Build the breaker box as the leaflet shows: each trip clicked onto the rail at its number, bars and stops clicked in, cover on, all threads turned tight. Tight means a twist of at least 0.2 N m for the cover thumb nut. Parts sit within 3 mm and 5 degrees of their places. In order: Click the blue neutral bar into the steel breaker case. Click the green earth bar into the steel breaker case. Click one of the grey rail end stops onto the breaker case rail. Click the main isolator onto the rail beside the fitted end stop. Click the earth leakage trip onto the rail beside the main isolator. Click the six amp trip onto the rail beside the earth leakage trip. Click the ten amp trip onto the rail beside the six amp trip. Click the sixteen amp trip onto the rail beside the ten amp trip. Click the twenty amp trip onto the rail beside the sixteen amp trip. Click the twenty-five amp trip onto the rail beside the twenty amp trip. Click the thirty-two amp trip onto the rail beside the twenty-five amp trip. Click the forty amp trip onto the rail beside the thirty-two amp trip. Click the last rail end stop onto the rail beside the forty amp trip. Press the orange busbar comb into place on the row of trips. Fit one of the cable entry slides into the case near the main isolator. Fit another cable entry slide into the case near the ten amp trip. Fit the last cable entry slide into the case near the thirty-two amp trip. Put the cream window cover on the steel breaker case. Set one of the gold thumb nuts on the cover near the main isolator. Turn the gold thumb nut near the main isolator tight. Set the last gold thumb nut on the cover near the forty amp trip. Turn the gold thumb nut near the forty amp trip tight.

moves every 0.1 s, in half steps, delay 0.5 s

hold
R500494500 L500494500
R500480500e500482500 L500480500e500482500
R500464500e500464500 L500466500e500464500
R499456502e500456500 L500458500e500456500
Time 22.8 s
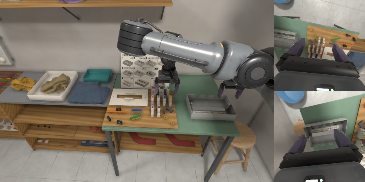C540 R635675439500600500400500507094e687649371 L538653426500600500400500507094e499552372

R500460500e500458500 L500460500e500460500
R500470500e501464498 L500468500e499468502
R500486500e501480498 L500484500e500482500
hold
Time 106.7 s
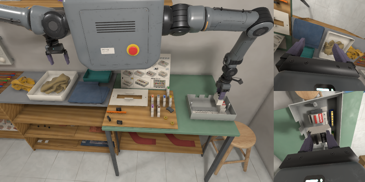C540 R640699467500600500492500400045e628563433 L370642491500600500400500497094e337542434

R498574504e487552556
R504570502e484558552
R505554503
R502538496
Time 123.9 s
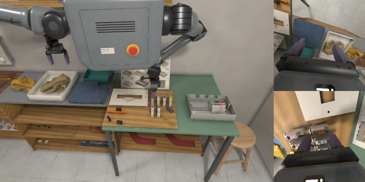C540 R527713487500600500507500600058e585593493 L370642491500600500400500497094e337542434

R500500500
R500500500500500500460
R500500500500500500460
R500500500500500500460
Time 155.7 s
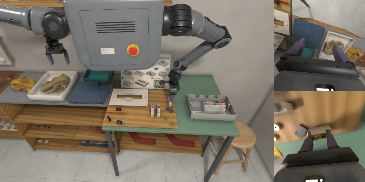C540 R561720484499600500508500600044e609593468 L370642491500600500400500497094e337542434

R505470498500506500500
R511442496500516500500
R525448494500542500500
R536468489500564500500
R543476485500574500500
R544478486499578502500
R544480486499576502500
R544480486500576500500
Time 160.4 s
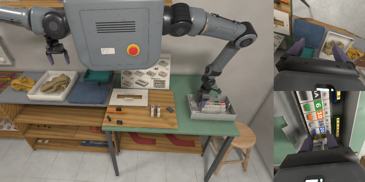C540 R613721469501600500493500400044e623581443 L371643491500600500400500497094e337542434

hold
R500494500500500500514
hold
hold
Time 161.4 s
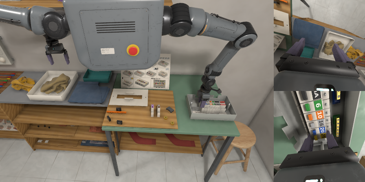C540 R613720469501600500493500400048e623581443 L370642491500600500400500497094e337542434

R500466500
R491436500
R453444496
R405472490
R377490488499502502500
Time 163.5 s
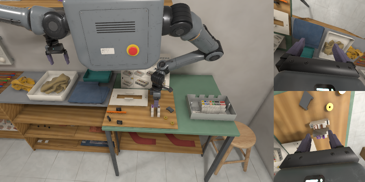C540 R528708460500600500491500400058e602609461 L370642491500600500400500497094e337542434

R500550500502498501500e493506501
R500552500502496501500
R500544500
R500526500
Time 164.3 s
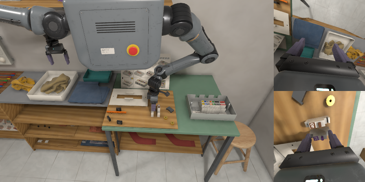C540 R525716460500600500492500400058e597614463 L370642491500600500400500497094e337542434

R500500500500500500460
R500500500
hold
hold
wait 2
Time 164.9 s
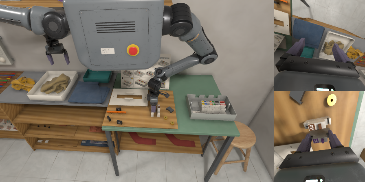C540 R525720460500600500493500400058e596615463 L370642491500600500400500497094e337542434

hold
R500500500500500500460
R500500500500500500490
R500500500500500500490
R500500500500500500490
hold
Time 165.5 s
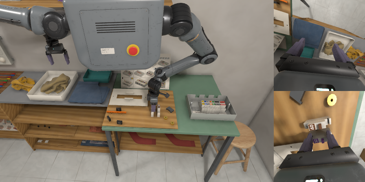C540 R525720460500600500493500400047e596615463 L370642491500600500400500497094e337542434

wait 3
Re503504488
Re507512468
Re509516453
Re507516448
R500500500e505516447
Re503516448
Re502516450
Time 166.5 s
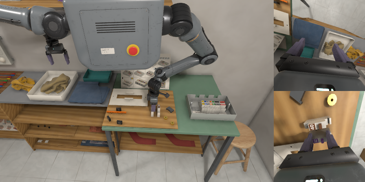C540 R525720460500600500493500400044e596615462 L370642491500600500400500497094e337542434

Re498516448
Re496514447
R500492500e496512452
R500464500e500504467
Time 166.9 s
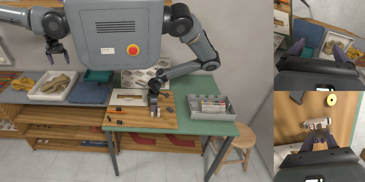C540 R525720460500600500493500400044e598619451 L370642491500600500400500497094e337542434

R498432499499502502500e503500484
R504406502500506500500e501498503
R513400502500512500500e500496522
R537432506498538499500e519480511
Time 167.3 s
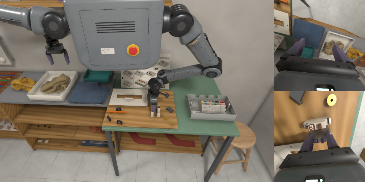C540 R525720460500600500493500400044e597622440 L370642491500600500400500497094e337542434

R563472508496564498500
R573492504498576499500
R572498508500578500500
R571500509500578500500
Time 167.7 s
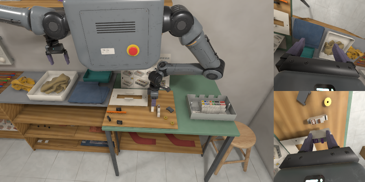C540 R525703460499600501490501401044e598622435 L370642491500600500400500497094e337542434

R571502509500578500500
R572502508500576500500
R572502508500576500500
R571500509500576500500
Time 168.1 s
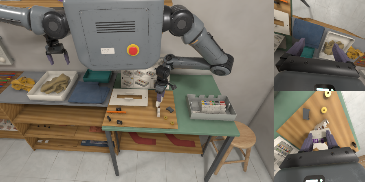C540 R539697461500600500445500416044e606614434 L370642491500600500400500497094e337542434

R572500508500576500500
R572502508500578500500
R572502508500578500500
R572502508500576500500
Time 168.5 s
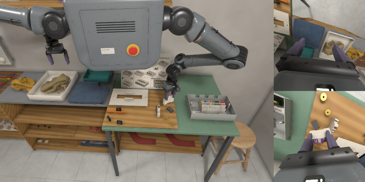C540 R554698463499600500408499461044e615602428 L370642491500600500400500497094e337542434

R572502508500576500500
R572502508500578500500
R571500509501578498500
R570500507500576500500
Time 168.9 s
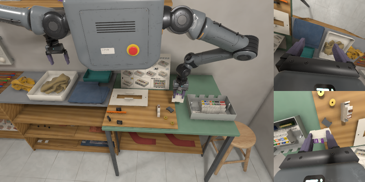C540 R570698465499600500402499520044e622589427 L370642491500600500400500497094e337542434

R565502507500572500500
R542502509500550500500e502492490
R522500504500528500500e497516463
R518500495500518500500e495520460
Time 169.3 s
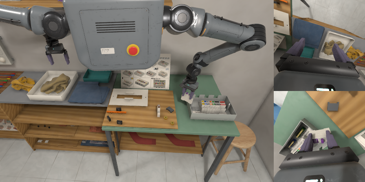C540 R586699467499600500430500571044e625578428 L370642491500600500400500497094e337542434

R520500501501516498500e495518464
R516500503501516498500e492524465
R513500502500516500500e489530457
R515500501500514500500e486534460
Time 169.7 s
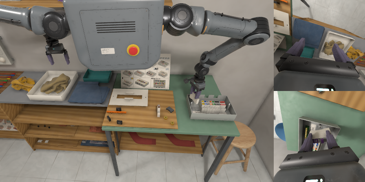C540 R597699469499600500467499595044e627572429 L370642491500600500400500497094e337542434

R515500501500514500500e484534464
R514500502500516500500e483534465
R519500502500520500500e475546459
R527500504500528500500e460568445
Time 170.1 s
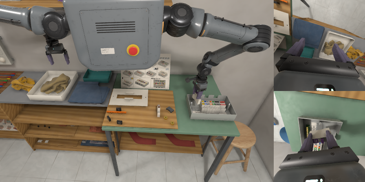C540 R601699469500600501480499598044e626576421 L370642491500600500400500497094e337542434

R525500503500530500500e452576453
R513502500e470546475
hold
hold
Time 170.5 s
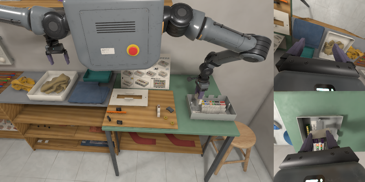C540 R604699469500600501492499600044e622583412 L370642491500600500400500497094e337542434

hold
R502534501500502500500e477536498
R503566499e453570496
R497580496e451572501
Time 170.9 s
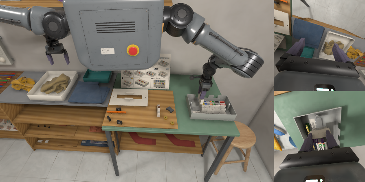C540 R608699469499600501507499600044e614596403 L370642491500600500400500497094e337542434

R501576498498500499500e464552510
R504558500
R504540502
R503530499
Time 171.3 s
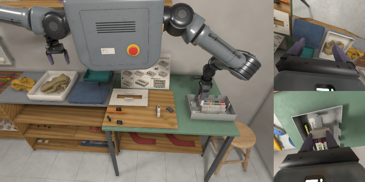C540 R609704469499600500508500600044e612599403 L371642491500600500400500497094e337542434

R501524498
R500522500
R500524500
hold
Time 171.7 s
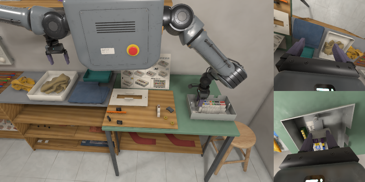C540 R609719469500600499508501600044e605611404 L370642491500600500400500497094e337542434

hold
R500508500502500501500
R500496500
R502492501
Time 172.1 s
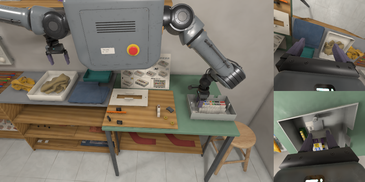C540 R609721469500600499508501600044e603612405 L371643491500600500400500497094e336542434

hold
R502492501
hold
R502492501502500501514
hold
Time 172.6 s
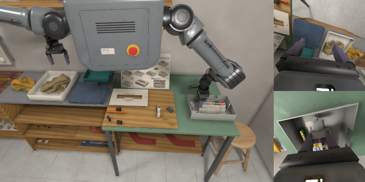C540 R609721469500600499508501600044e604612405 L370642491500600500400500497094e337542434

hold
hold
hold
hold
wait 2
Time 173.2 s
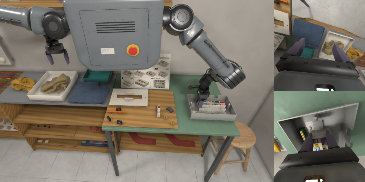C540 R609721469500600499508501600044e604612405 L370642491500600500400500497094e337542434

hold
R498466499
R490436498
R454446494
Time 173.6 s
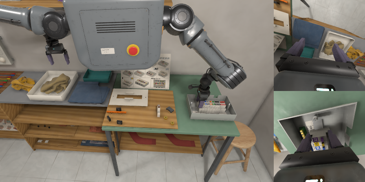C540 R610719469500600500508500600058e604612404 L370642491500600500400500497094e337542434

R409472487e466522468
R380490483e442542464
R375498483e428550466
R376500485e410556466
R376500485e382562464
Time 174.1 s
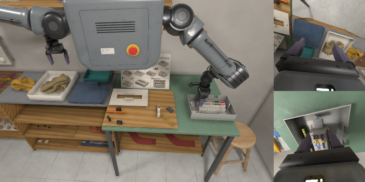C540 R609712469500600501508500600058e605609402 L370642491500600500400500497094e337542434

R375500483e360556460
R377500484e366536456
R379500484e407508458
R384500487e482488474
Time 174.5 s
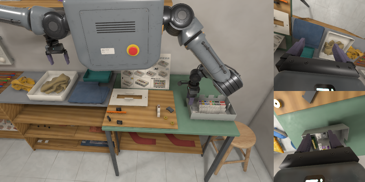C540 R586709466500600500508500600058e595616394 L370642491500600500400500497094e337542434

R406498488
R436498490
R466500493500500500500
hold
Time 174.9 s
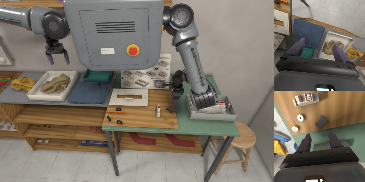C540 R559708462499600500508500600058e567627385 L370642491500600500400500497094e337542434

hold
hold
R500526500e517500510
R501550498e532500522
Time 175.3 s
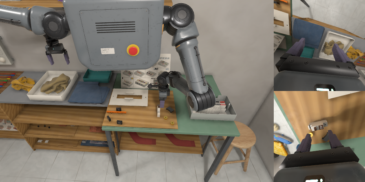C540 R538708459500600500508500600058e568625383 L370642491500600500400500497094e337542434

R503554499e532502526
R502546501e524504525
R500526500e514504513
Re505500503
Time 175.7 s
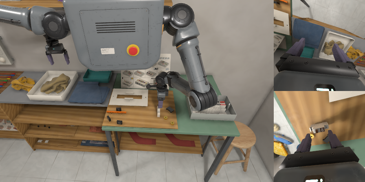C540 R537708459500600500508500600058e569625383 L370642491500600500400500497094e337542434

hold
R500500500500500500460
R500500500500500500460
R500500500500500500460
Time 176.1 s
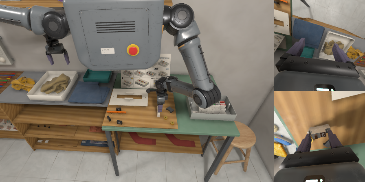C540 R537719459500600500508500600058e575625389 L370642491500600500400500497094e337542434

hold
hold
R500500500500500500460
R500500500500500500490
R500500500500500500490
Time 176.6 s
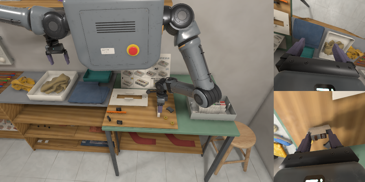C540 R537720459500600500508500600058e576625389 L370642491500600500400500497094e337542434

R500500500500500500490
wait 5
R504470502500496500500
R510442502500486500500
R530448503500460500500
R550470506501436498500
R560480509501424498500e527498517
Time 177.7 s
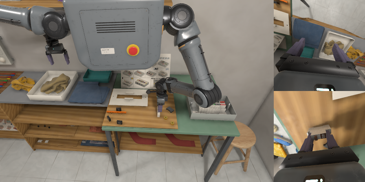C540 R537720459500600500508500600044e576625389 L370642491500600500400500497094e337542434

R559482510500422500500e544498530
R557484510498422499500e558490536
R558484508498424499500e571478538
R558484508500424500500
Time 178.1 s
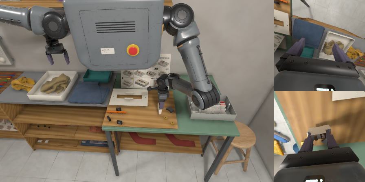C540 R539711459500600500493500600044e572624385 L370642491500600500400500497094e337542434

R558482508500422500500
R558482508500422500500
R557482510500424500500
R557484510498424499500
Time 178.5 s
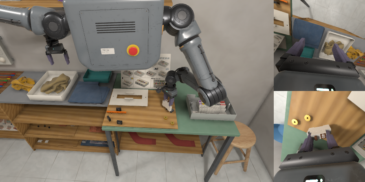C540 R552707461500600501439500579044e582623390 L370642491500600500400500497094e337542434

R556486507498424499500
R556488507500424500500
R558492508500424500500
R557496510500422500500
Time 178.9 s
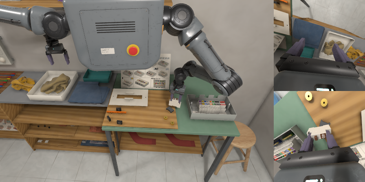C540 R565703463500600501405500531044e599613397 L370642491500600500400500497094e337542434

R557496510502422501500
R558496508502424501500
R558496508501424498500
R557498510501422498500
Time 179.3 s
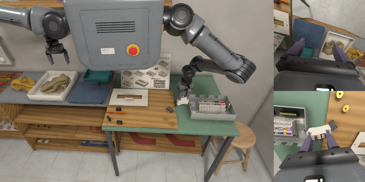C540 R578700465500600500403500474044e611602404 L370642491500600500400500497094e337542434

R554500508500424500500
R546500506500440500500
R533498505501458498500
R516498503501476498500
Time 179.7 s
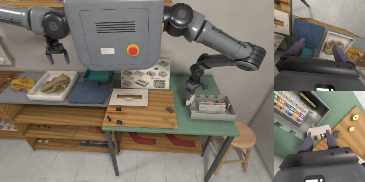C540 R591699467499600500434500425044e619590409 L370642491500600500400500497094e337542434

R504500500
hold
hold
R500532500
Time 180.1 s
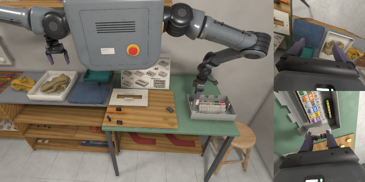C540 R602699469499600500482500402044e624581416 L370642491500600500400500497094e337542434

R499566502
R496580503499502502500
R499574502
R502556501
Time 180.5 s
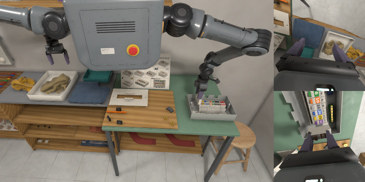C540 R604699469500600501493501400044e624579417 L370642491500600500400500497094e337542434

R502538501
R502528501
R501522498
R500516500
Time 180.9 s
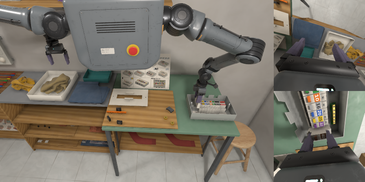C540 R604711469499600500492500400044e620590416 L370642491500600500400500497094e337542434

R500518500500500500500
hold
hold
R500506500
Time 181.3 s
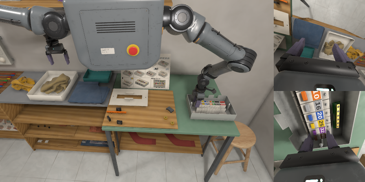C540 R604720469499600500492500400044e616599416 L371642491500600500400500497094e337542434

R500496500
R500494500
hold
hold
R500494500500500500514
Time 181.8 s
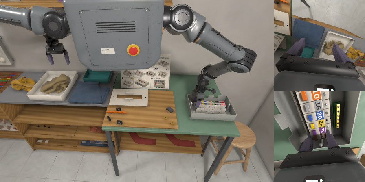C540 R604721469500600500492500400044e616599416 L371643491500600500400500497094e337542434

hold
hold
hold
hold
hold
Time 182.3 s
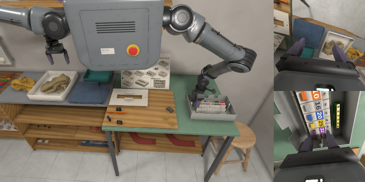C540 R604721469500600500492500400044e616599416 L370642491500600500400500497094e337542434

R500500500
hold
hold
R500470500
R493442501501496503504
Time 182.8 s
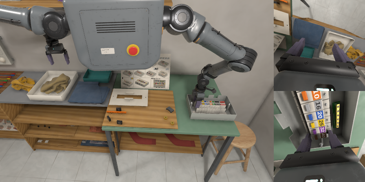C540 R604720469500600500492500400058e617598416 L370642491500600500400500497094e337542434

R457452502500478513500e516466503
R411480500498458523500e499504506
R385506500494446531500
R382522501493442532500
R383532500491442533500
